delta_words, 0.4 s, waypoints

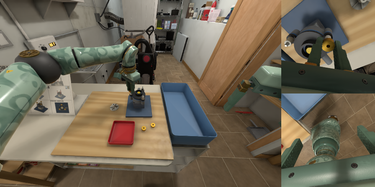R 310 209 155, 0 100 0, 88 0 -47, 110. L -57 339 427, -1 100 1, -70 -1 71, 22. Camera 493, 0 65 76, 100 0 0

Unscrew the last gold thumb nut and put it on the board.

R right 0 L down 1 tipaway 0 open 15
